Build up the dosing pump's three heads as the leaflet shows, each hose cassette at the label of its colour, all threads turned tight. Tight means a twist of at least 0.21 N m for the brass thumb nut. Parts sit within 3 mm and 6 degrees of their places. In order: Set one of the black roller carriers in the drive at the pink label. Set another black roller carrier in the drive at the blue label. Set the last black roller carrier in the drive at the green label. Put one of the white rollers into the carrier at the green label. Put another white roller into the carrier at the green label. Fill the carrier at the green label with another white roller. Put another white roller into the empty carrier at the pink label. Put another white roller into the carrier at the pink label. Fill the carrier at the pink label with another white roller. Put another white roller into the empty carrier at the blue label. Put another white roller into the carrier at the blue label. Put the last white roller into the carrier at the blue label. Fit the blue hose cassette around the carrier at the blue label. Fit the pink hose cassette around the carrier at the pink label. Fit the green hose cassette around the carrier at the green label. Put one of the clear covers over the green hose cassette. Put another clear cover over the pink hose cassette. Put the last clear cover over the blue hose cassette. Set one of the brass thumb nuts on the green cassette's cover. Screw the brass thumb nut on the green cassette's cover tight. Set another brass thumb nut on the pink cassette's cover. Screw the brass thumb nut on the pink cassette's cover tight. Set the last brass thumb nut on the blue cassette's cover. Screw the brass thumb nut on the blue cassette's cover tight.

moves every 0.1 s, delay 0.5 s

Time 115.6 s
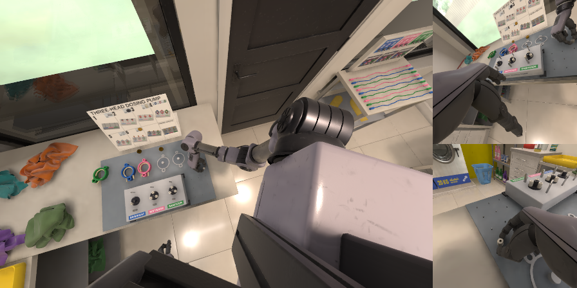C571 R480726287545587479440512421011t514528624i522563625m505544569r489541561l473539555e536650285 L461677189500600500578500437096t515512623i526395624m505394625r484394622l460398603e556636157

Rm500500501
hold
hold
Ri500500499
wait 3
R496490501
R493478503
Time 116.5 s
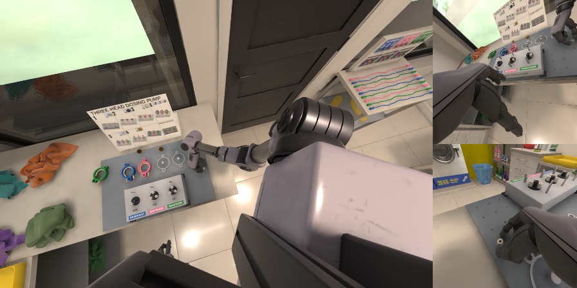C571 R480726287545587479440512421013t515527624i522566625m505544574r489540566l473538559e536650285 L461677189500600500578500437096t515512623i526395624m505394625r484394622l460398603e556636157

R494466503
R499460501
R503457498
R505459497
R504466498
R504476499
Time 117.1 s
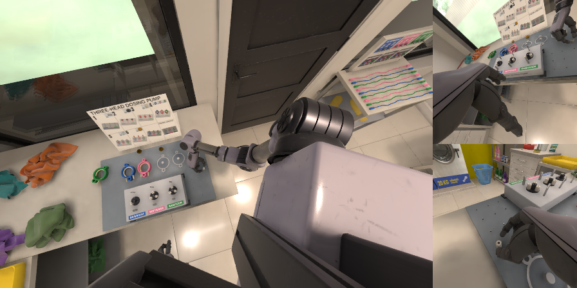C571 R479722288545587479440512421013t515527624i522566625m505544574r489540566l473538559e536650285 L461677189500600500578500437096t515512623i526395624m505394625r484394622l460398603e556636157

R502488499
hold
hold
hold
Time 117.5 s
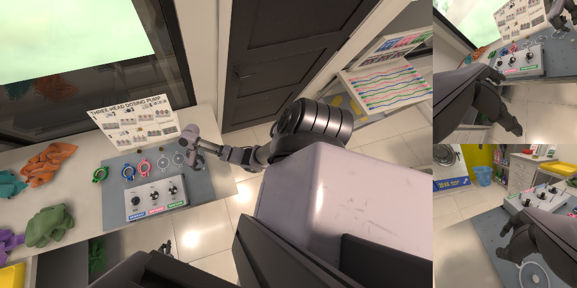C571 R479705287545587479440512421013t515527624i522566625m505544574r489540566l473538559e541651283 L461677189500600500578500437096t515512623i526395624m505394625r484394622l460398603e556636157

B500501500
B502506500
B504516500
B508528500
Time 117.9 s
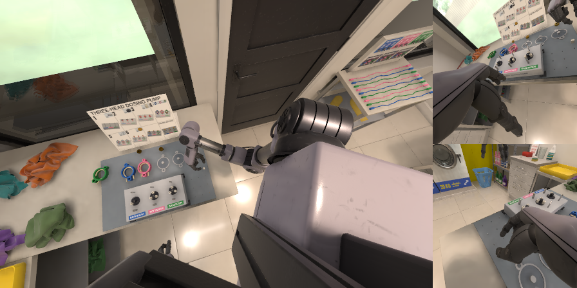C571 R480698287545587479440512421013t515527624i522566625m505544574r489540566l473538559e542651283 L461677189500600500578500437096t515512623i526395624m505394625r484394622l460398603e556636157

B511538500
B513548499
B515555499
B517562499
B518565500
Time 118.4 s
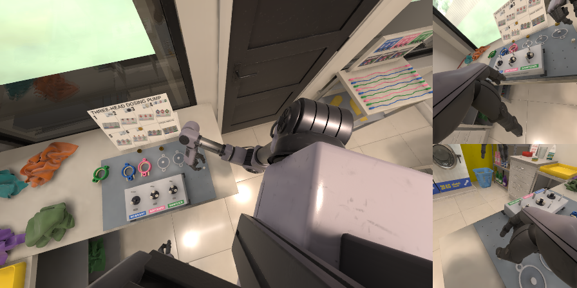C571 R480698286545587479440512421013t515527624i522566625m505544574r489540566l473538559e542651282 L460677189500600500578500437096t515512623i526395624m505394625r484394622l460398603e556636156

B518566500
R500500500 B517564500
B517561499
B516557499
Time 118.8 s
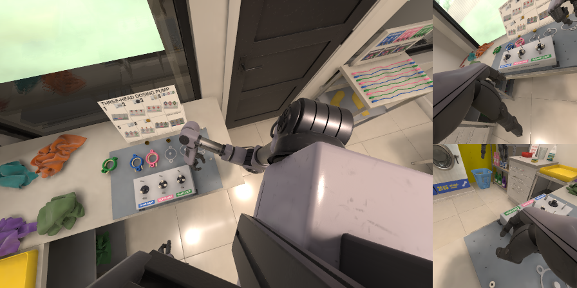C572 R475700279545587479439512421013t515527624i522566625m505544574r489540566l473538559e536653275 L455678182500600500577500437096t515512623i526395624m505394625r484394622l460398603e550638149

B514551499
B511542500
B509532500
B506520500
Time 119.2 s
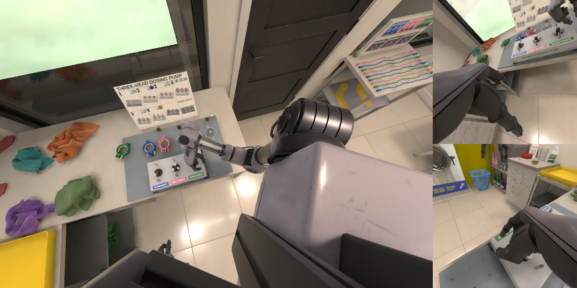C571 R475700283545587478439512422013t515527624i522566625m505544574r489540566l473538559e538653278 L455679186500600500577500436096t515512623i526395624m505394625r484394622l460398603e550638152

B502509500
hold
hold
hold
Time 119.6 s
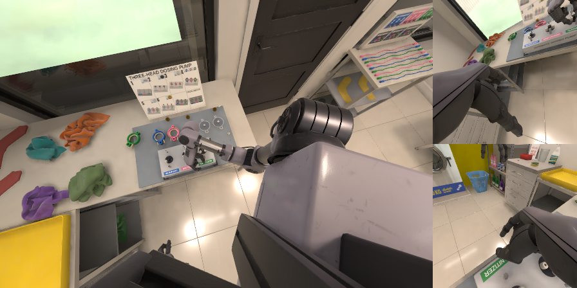C572 R480697282545587479440512421013t515527624i522566625m505544574r489540566l473538559e542650279 L461675185500600500578500437096t515512623i526395624m505394625r484394622l460398603e557635153

hold
hold
hold
R508503512501500502500
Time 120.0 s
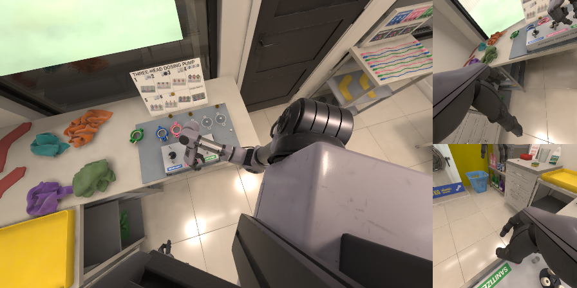C571 R479699287545587479440512421013t515527624i522566625m505544574r489540566l473538559e541652284 L460677189500600500578500438096t515512623i526395624m505394625r484394622l460398603e556637158

R518507524503501505500
R528511536504501507500
R532514541505501509500
R532514544505502509500
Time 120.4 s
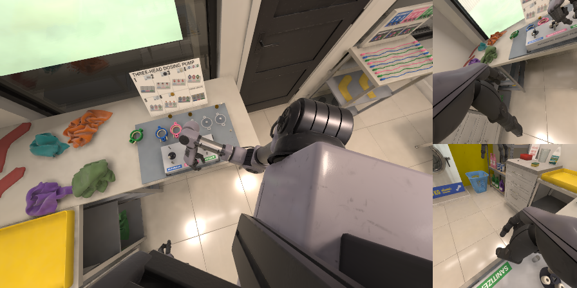C571 R479699287545587479440512421013t515527624i522566625m505544574r489540566l473538559e541652283 L460677189500600500578500438096t515512623i526395624m505394625r484394622l460398603e556637158

R532514544505502509500
R534515546505502509500
R534515545505502510500
R534515545505502510500
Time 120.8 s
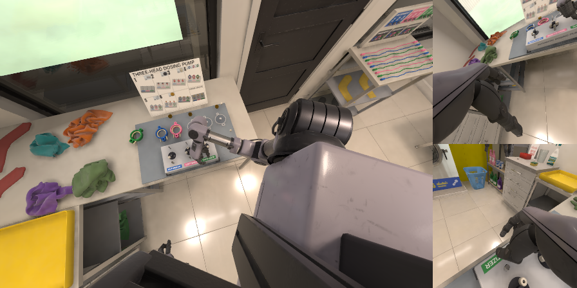C571 R487703298538591483439511422013t515527624i522566625m505544574r489540566l473538559e551651292 L460677189500600500578500438096t515512623i526395624m505394625r484394622l460398603e556637157

R533514544505501510500
R532514543505502510500
R533515544505502511500
R532515543505502511500
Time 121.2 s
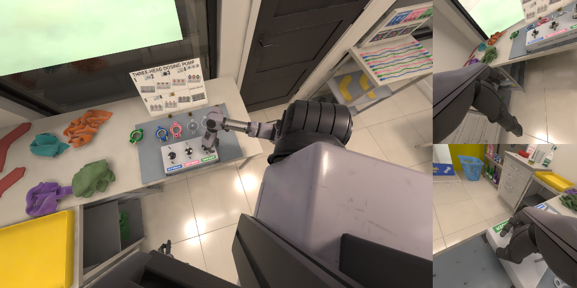C571 R499709317526596488435508424013t515527624i522566625m505544574r489540566l473538559e570644311 L460677189500600500578500438096t515512623i526395624m505394625r484394622l460398603e556637157

R530515540505502510500
R521513530
R513511518501500502500
R505507508
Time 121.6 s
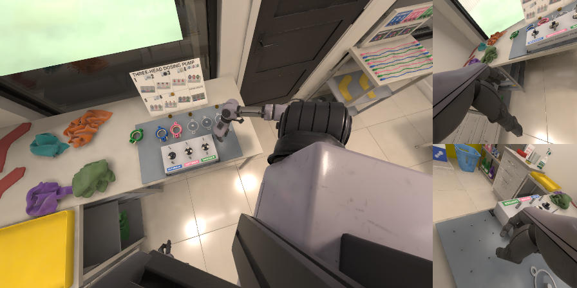C571 R512715336511599495433504426013t515527624i522566625m505544574r489540566l473538559e584629328 L460677189500600500578500438096t515512623i526395624m505394625r484394622l460398603e556637157

hold
hold
hold
hold
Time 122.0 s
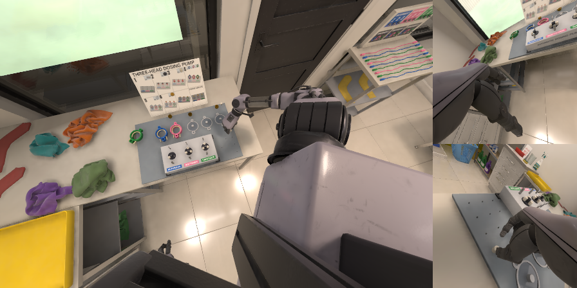C571 R523721351500600500431500428013t515527624i522566625m505544574r489540566l473538559e588620336 L460677189500600500578500438096t515512623i526395624m505394625r484394622l460398603e556637157

hold
R499504501
R499509501t500501500
R499510500t500504500i500497500
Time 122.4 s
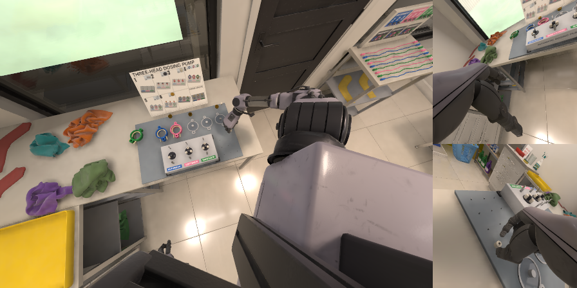C571 R524722352500600500431500427013t515527624i522566625m505544574r489540566l473538559e586620336 L460677189500600500578500438096t515512623i526395624m505394625r484394622l460398603e556637158

R500508499
Rt500504500i500497500
Rt500504500i500497500
R500500500i500497500
Rt500504500i500497500
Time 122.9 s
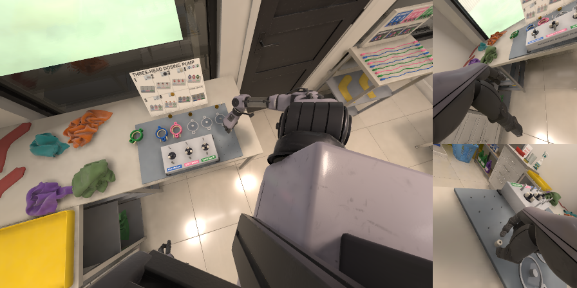C571 R523724352500600500431500427013t515527624i522566625m505544574r489540566l473538559e585622335 L460677189500600500578500438096t515512623i526395624m505394625r484394622l460398603e556637158

Rt500504500i500497500
Rt500504500i500496500
Rt500501499i500499499
Rt501505498i500495498m500500498r500500498l500500498
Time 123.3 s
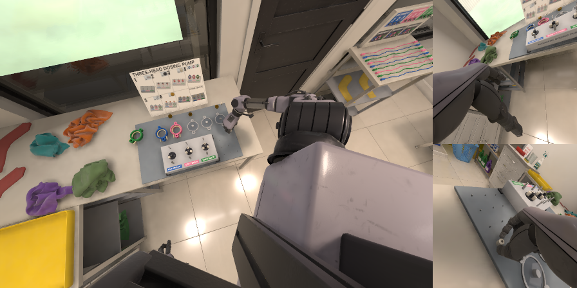C571 R523726352500600500431500427005t515532624i522562625m505544574r489540566l473538559e584624334 L460677189500600500578500438096t515512623i526395624m505394625r484394622l460398603e556637158

Rt501506498i500494498m500500497r500500497
Rm500500497r500500497l500500497
R500498500m500500497r500500497
R499485500t501506498m500500497r500500497l500500498
R497470500501501500500m500500497r500500497l500500498
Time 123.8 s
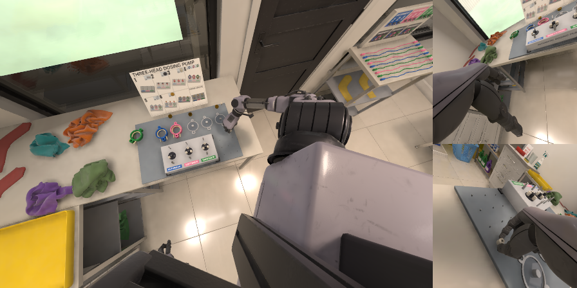C571 R523726352500600500431500427002t515535625i522559625m505544574r489540566l473538559e584624334 L460677189500600500578500438096t515512623i526395624m505394625r484394622l460398603e556637158

R490457497m500500497r500500497l500500498
R481455491
R468460484499502500500m500500497r500501498l500501498
R459469480499504500500
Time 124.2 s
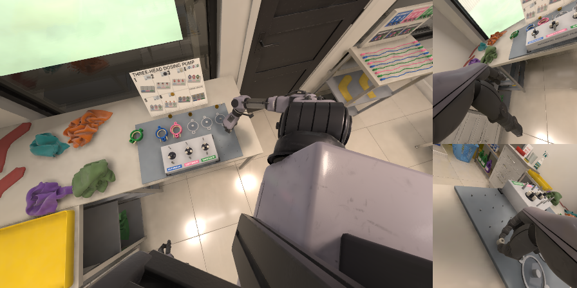C571 R523725352500600500431500427001t515535624i521559625m505544571r489540562l473538556e584624334 L460677189500600500578500438096t515512623i526395624m505394625r484394622l460398603e556637158

R451480476499506500500
R449489476500507500500r500501500l500501499
R447495476500507501500
R448497476500506501500
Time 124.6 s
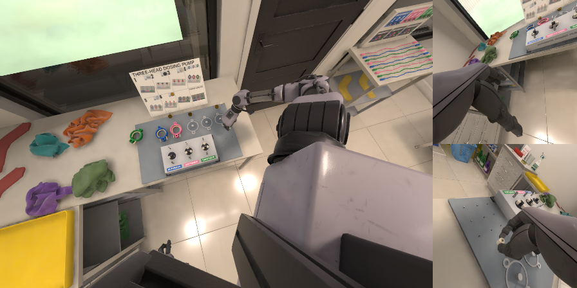C571 R519710351500600501431501428001t515536624i521559625m505544567r489540559l473538554e590610343 L460677189500600500578500438096t515512623i526395624m505394625r484394622l460398603e556637157

R447498476500506500500
R449499476500506500500
R448499476500506500500
R448498476501505500500
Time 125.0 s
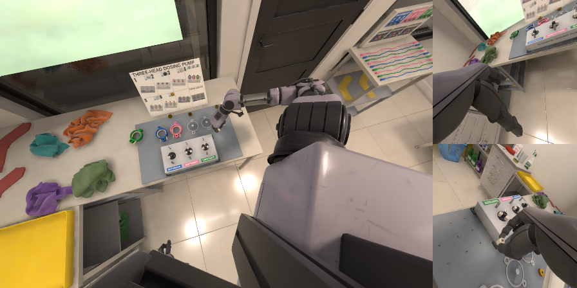C571 R501701341501600500425501433001t515536624i521559625m505544565r488541557l473539552e587618338 L460677189500600499578500438096t515512623i526395624m505394625r484394622l460398603e556637158

R448498476501505500500
R448498475500506500500
R449499476500507500500
R449500477501508501500
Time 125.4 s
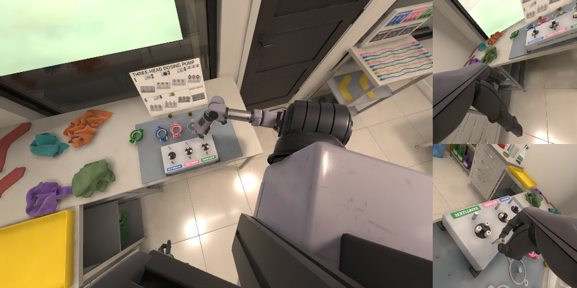C571 R479700331500600500420500440001t515536624i521559625m505544565r488542558l472540552e571639320 L460677189500600499578500438096t515512623i526395624m505394625r484394622l460398603e556637158

R448504476501507501500
R451508477500505500500
R465513484
R479516490
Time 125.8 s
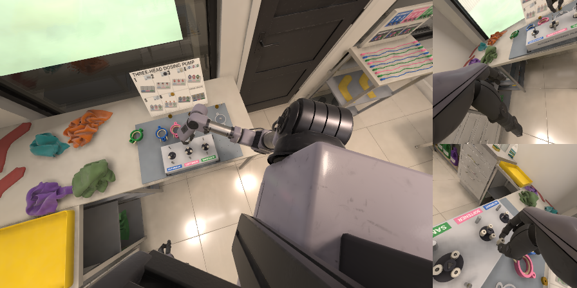C571 R457699321501600500415500447001t515536624i521559625m505544565r488542558l472540552e548650302 L460677189500600499578500438096t515512623i526395624m505394625r484394622l460398603e556637158

R492513496
R499505499501500501500
hold
hold
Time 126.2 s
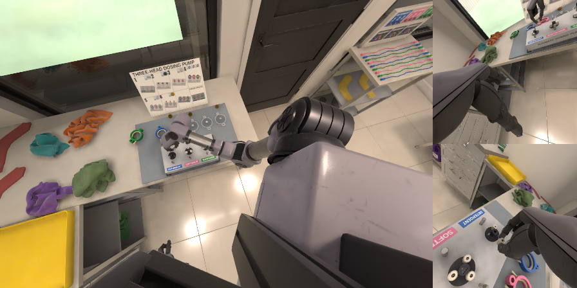C571 R436701311501600499411500455001t515536624i521559625m505544565r488542558l472540552e528649288 L460677189500600499578500438096t515512623i526395624m505394625r484394622l460398603e556637158

R500500500
Rt501505499i499493498
hold
hold
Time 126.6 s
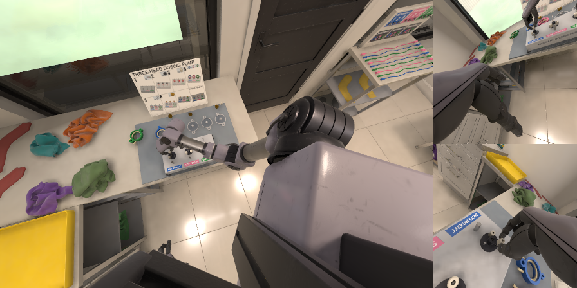C571 R430705308500600500410500456001t515536624i521559625m505544565r488542558l472540552e522648286 L460677189500600500578500438096t515512623i526395624m505394625r484394622l460398603e556637158

R500501501499500501500
R501501501498500502500
R501502501498500502500
R501502501498500502500
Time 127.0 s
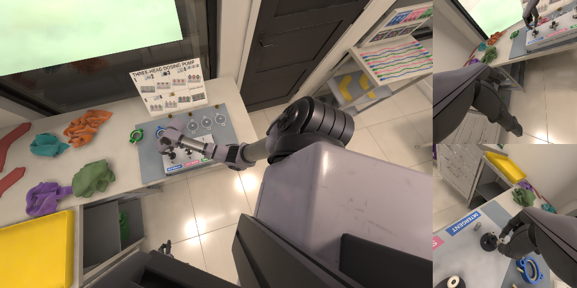C571 R431705308500600500410500456001t515535624i521558625m505544565r488542558l472540552e522648286 L460677189500600500578500438096t515512623i526395624m505394625r484394622l460398603e556637158

R501502501498500502500
R502502501498500502500
R501506500
R500510500t502505499i500496499
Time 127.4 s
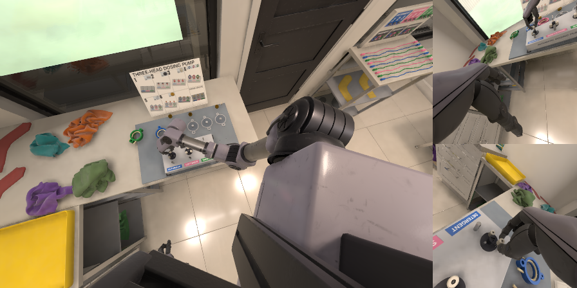C571 R431705308498600499410498456001t515535624i521558625m505544565r488542558l472540552e523648286 L460677189500600500578500438096t515512623i526395624m505394625r484394622l460398603e556637158

R499510500t501502500i500499500
R500508500t500499500i500500499
Ri500500499
Rt500499500i500501500
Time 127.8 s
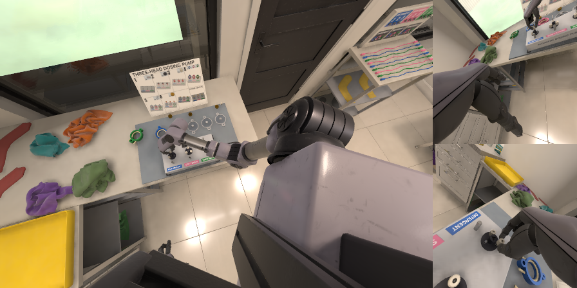C571 R431706309496600496411494456001t515535624i521558625m505544565r488542558l472540552e524649288 L460677189500600500578500438096t515512623i526395624m505394625r484394622l460398603e556637158

Rt500499500
Rt500497500i500503500
Rt500496500i500503500
Rt500496500i500503500m500499505r500499504l500499504
